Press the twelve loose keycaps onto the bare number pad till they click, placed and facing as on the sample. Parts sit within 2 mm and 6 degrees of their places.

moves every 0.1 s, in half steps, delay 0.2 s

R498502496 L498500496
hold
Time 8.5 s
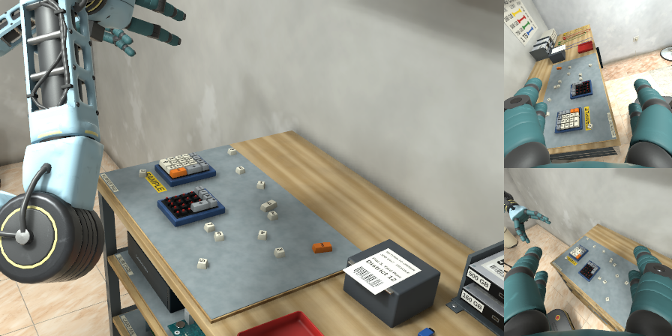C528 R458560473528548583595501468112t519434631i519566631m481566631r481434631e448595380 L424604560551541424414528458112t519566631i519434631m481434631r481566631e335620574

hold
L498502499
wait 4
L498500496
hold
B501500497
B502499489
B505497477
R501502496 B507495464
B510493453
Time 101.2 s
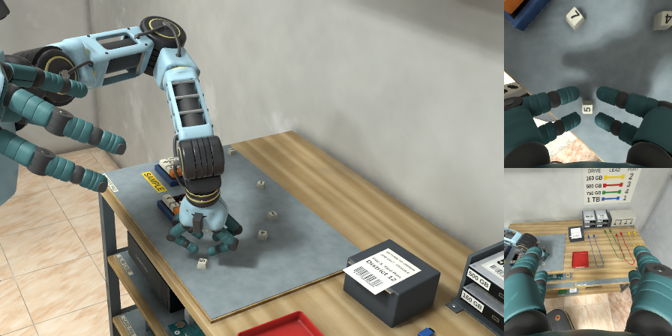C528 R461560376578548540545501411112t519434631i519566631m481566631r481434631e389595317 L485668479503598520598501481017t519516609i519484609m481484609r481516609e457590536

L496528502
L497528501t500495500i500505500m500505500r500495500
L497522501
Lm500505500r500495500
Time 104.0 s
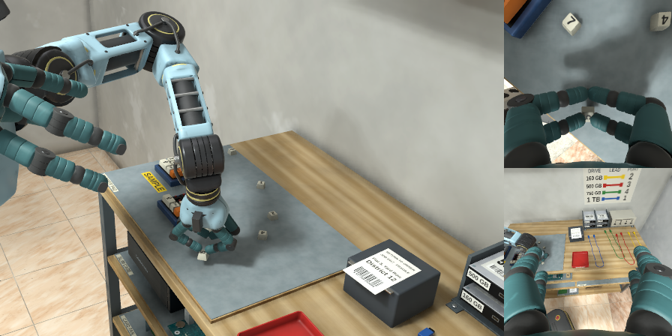C528 R461560376578548540545501411112t519434631i519566631m481566631r481434631e389595317 L486668481505598520597500476000t519507609i519493608m481489608r481511608e457588536

L501492513500518500500t500499500i500501500m500502499r500498499
L501492513500518500500
L500492514500520500500
L500492514500520500500
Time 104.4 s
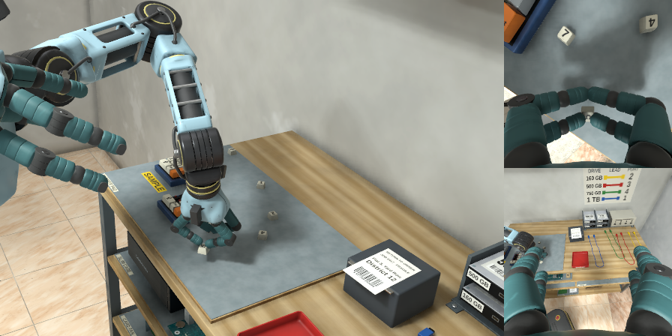C528 R461560376578548540545501411112t519434631i519566631m481566631r481434631e389595317 L486666483507598519594500465000t519506608i519493608m481489609r481511609e455583537

L501492513500520500500
L501492513501520498500
L501492513501520498500
L501492513500520500500
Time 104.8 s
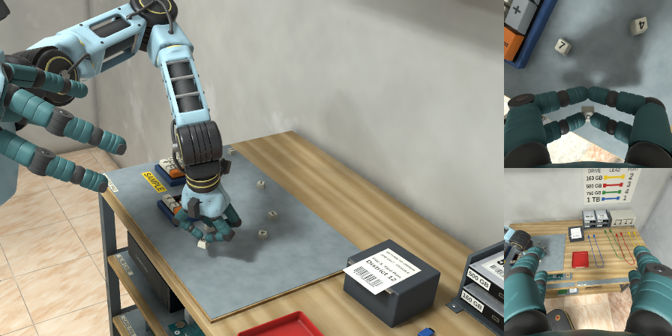C528 R461560376578548540545501411112t519434631i519566631m481566631r481434631e389595317 L487665485509598518589501455000t519506608i519493608m481489609r481511609e454578538

L501492513500520500500
L501494513500520500500
L501494513500520500500e485480504
L501496513500520500500
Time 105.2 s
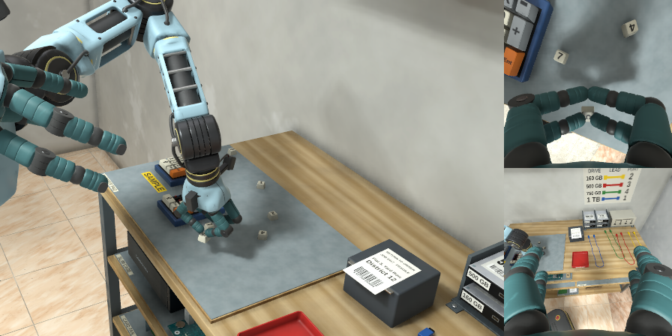C528 R461560376578548540545501411112t519434631i519566631m481566631r481434631e389595317 L487663488511598517583500444000t519506608i519493608m481489609r481511609e452573538

L501496513500520500500
L500498514500520500500
L500500514500522500500
L500500514500524500500
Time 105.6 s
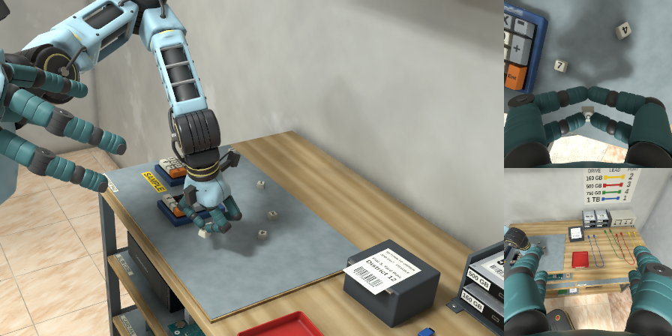C528 R461560377578548540545501411112t519434631i519566631m481566631r481434631e389595317 L488662490513598516576500435000t519506608i519493608m481489609r481511609e449570538

L500500514500524500500
L500500514500524500500
L501500516500526500500
L501502516500526500500
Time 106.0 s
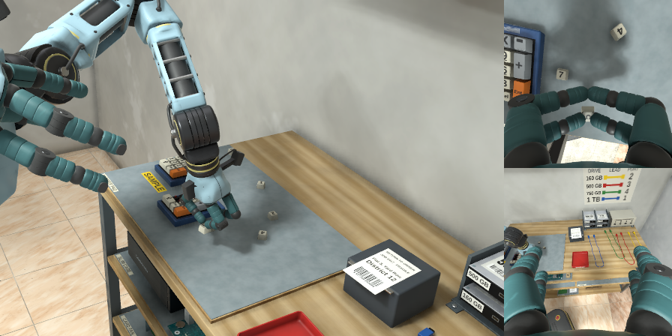C528 R461560376578548540545501411112t519434631i519566631m481566631r481434631e389595317 L488662492515598514566501425000t519506608i519493608m481489609r481511609e447566538

L500502517501528498500
L500502517501530498500
L499500519500532500500
L499500519500532500500
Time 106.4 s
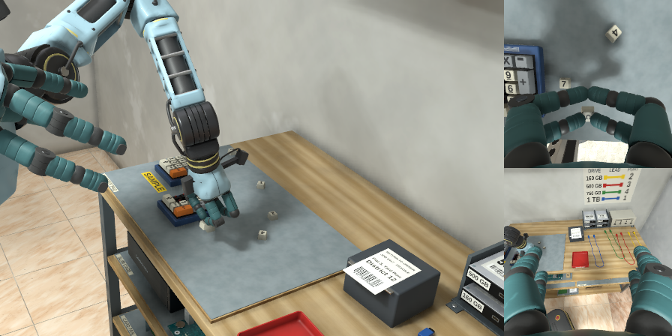C528 R461560376578548540545501411112t519434631i519566631m481566631r481434631e389595317 L489662495517598511553500415000t519506608i519493608m481489609r481511609e445562538

L499500519500534500500
L496502519500536500500
L496502519500538500500
L495502521500538500500
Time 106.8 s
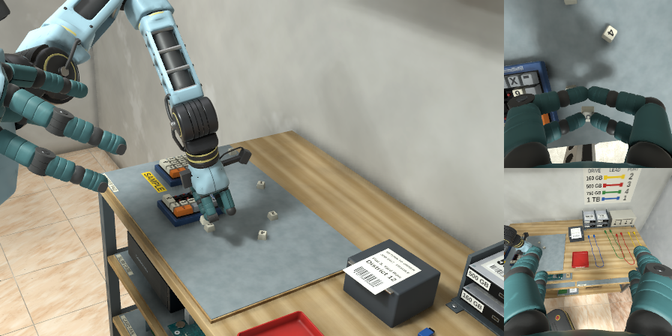C528 R461560377578548540545501411112t519434631i519566631m481566631r481434631e389595317 L489662498519598508535501406000t519506608i519493608m481489609r481511609e442558537

L494500520498538499500
L491500520500538500500
L491500520500538500500
L489502519500538500500
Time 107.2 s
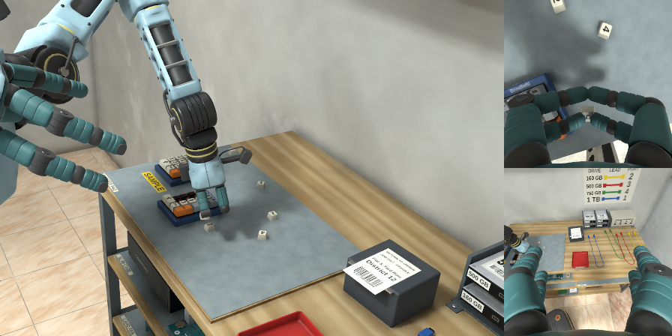C528 R461560377578548540545501411112t519434631i519566631m481566631r481434631e389595317 L489662502520598503513500401000t519506608i519493608m481489609r481511609e439554536

L488502518500536500500
L486502517500536500500
L486500517501536498500
L486500517501534498500
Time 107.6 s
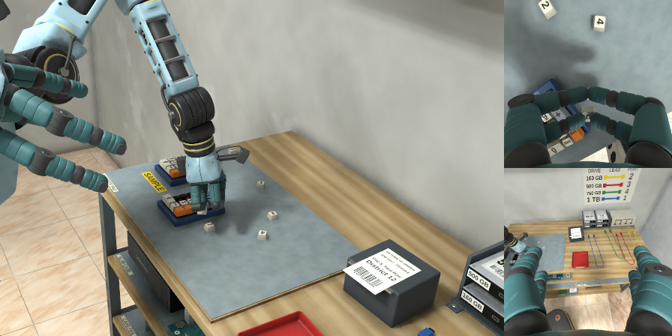C528 R461560376578548540545501411112t519434631i519566631m481566631r481434631e389595317 L487662505520598498491500400000t519506608i519493608m481489609r481511609e437551535

L486502517500534500500
L485502514500532500500
L487502513500530500500
L488502511500526500500
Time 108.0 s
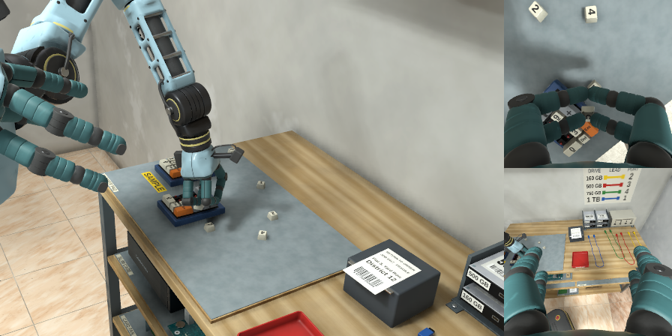C528 R461560376578548540545501411112t519434631i519566631m481566631r481434631e389595317 L485662508520598494471500404000t519506608i519493608m481489609r481511609e434548534

L489502509500522500500
L489502509500520500500
L489502509500520500500
L492500509500518500500
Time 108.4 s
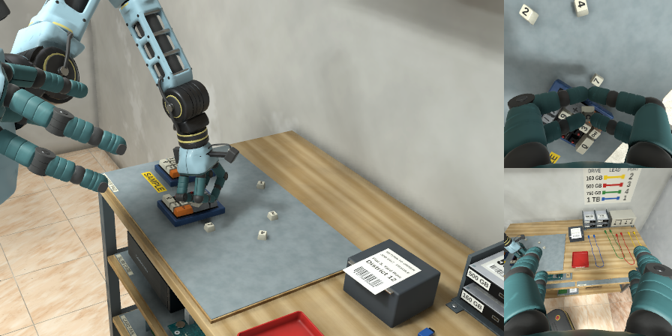C528 R461560376578548540545501411112t519434631i519566631m481566631r481434631e389595317 L484662510519598491456500410000t519506608i519493608m481489609r481511609e432548534

L492502509500518500500
L492500509500518500500
L490502508500518500500
L490500508500516500500
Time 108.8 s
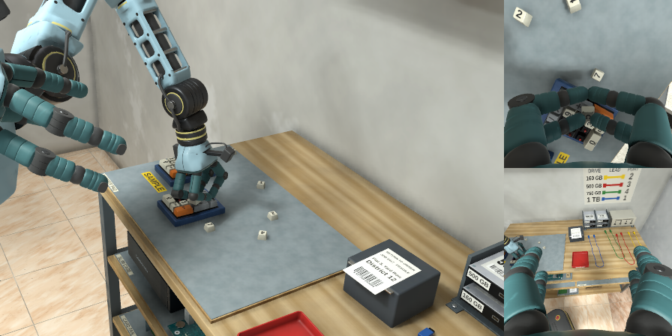C528 R461560377578548540545501411112t519434631i519566631m481566631r481434631e389595317 L482662511518598489446500416000t519506608i519493608m481489609r481511609e430548535

L490502508500516500500
hold
hold
hold
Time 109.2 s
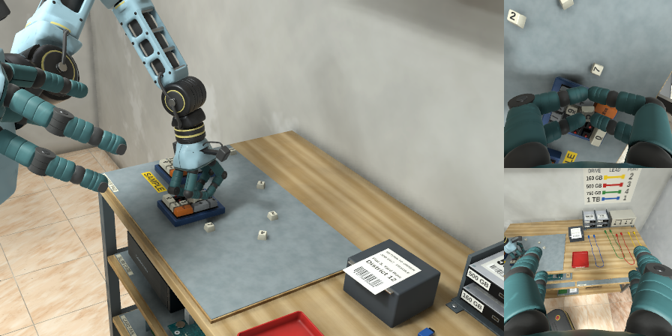C528 R461560377578548540545501411112t519434631i519566631m481566631r481434631e389595317 L481662513517598487438500421000t519506608i519493608m481489609r481511609e427549536

hold
L496502502500506500500
L492502504500512500500
L490500508500516500500
L489500509500516500500
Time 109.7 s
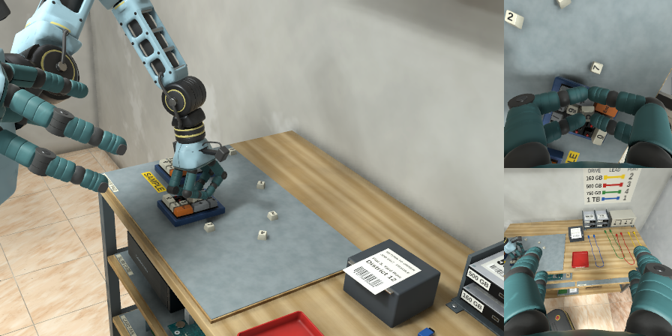C528 R462560376578548540545501411112t519434631i519566631m481566631r481434631e389595317 L481662513516598487436500423000t519506608i519493608m481489609r481511609e427550537

L490500510500518500500
L490502510500518500500
L492502509500518500500
L489502509500518500500
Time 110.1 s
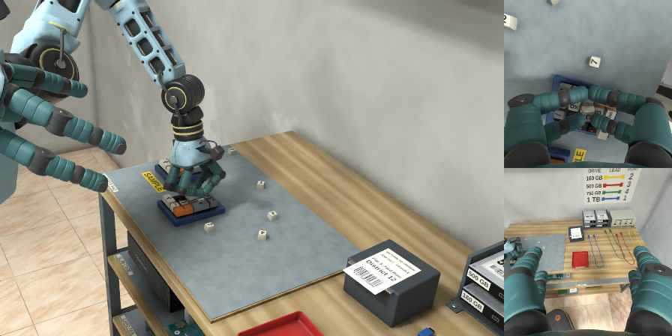C528 R461560377578548540545501411112t519434631i519566631m481566631r481434631e389595317 L479662515515598485429500430000t519506608i519493608m481489609r481511609e424551538

L489502509500520500500
L488504511500520500500
L489506509500520500500
L489506509501518498500
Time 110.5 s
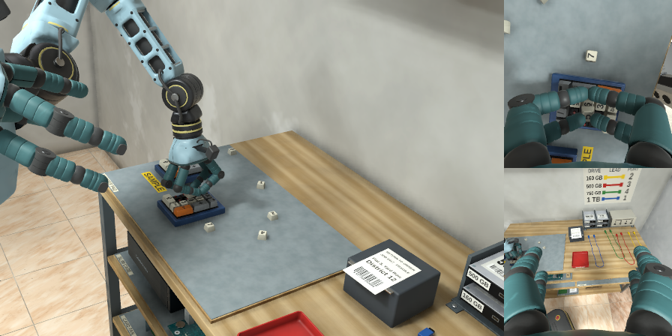C528 R461560376578548540545501411112t519434631i519566631m481566631r481434631e389595317 L478662516513598483421500438000t519506608i519493608m481489609r481511609e421552539

L490506508501514498500
L491504506500510500500
L495504504500506500500
hold
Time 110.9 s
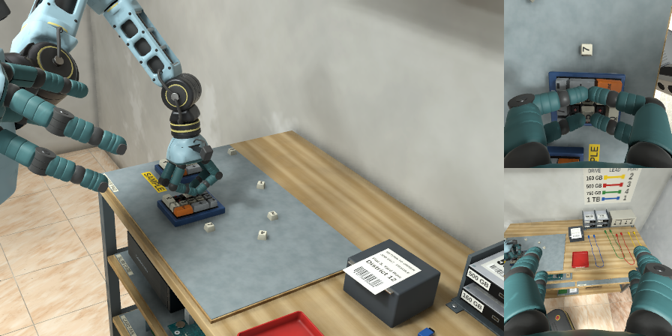C528 R461560377578548540545501411112t519434631i519566631m481566631r481434631e389595317 L476663518512598483415501447000t519506608i519493608m481489609r481511609e420554540

hold
hold
L498504499
L497510501
L497514501
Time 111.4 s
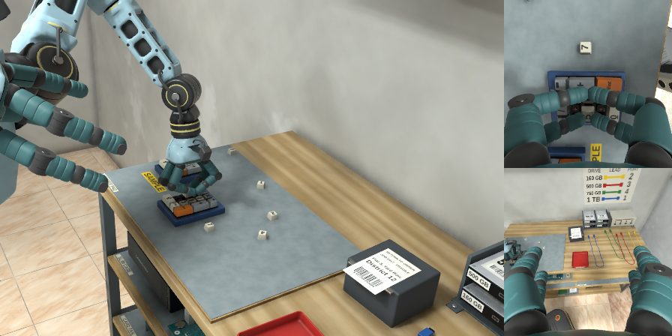C528 R461560377578548540545501411112t519434631i519566631m481566631r481434631e389595317 L476663518511598482414500448000t519506608i519493608m481489609r481511609e419554540

L497518501
L498516499
L498514499i500501499
Lt500502500i500499500m500501499r500500499
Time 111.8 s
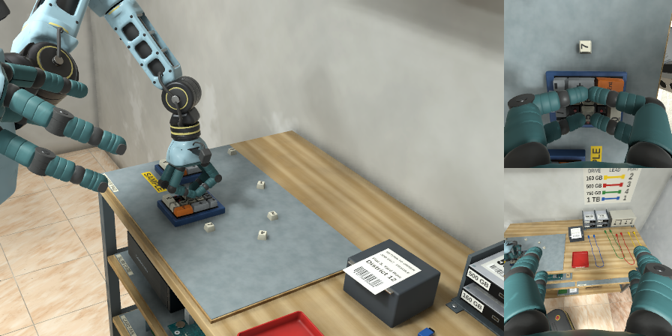C528 R461560377578548540545501411112t519434631i519566631m481566631r481434631e389595317 L476665518511598482414500448000t519506608i519493608m481489609r481511609e421555540

Lt500505500i500495500m500497500r500502500
Lt500507501i500493501m500495502r500504501
Lt500506501m500494502
Lm500495502
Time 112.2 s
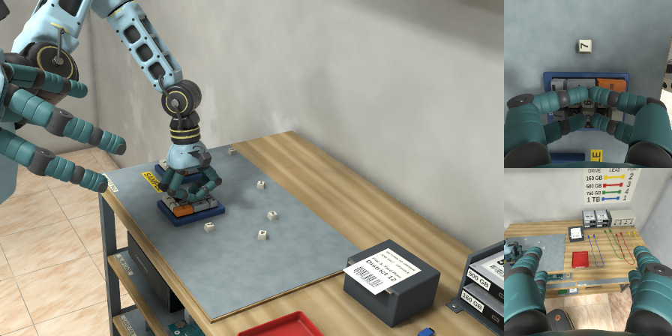C528 R461560376578548540545501411112t519434631i519566631m481566631r481434631e389595317 L476667518511598482414500448000t519508608i519492608m481491607r481511608e422556541

Li500498500m500497501
Lm500499500
L496500499
L496494499498500499500m500501500
